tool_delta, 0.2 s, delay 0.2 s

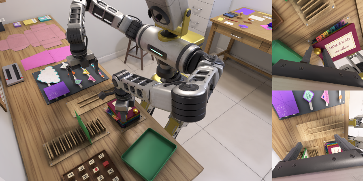R -245 538 680, 1 100 0, 81 0 59, 110. L -54 633 518, 0 100 0, 14 0 99, 35. Base. Camera 697, 0 68 73, 100 0 0

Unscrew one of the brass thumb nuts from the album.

R500500500 L500500500500500505482 B500500500
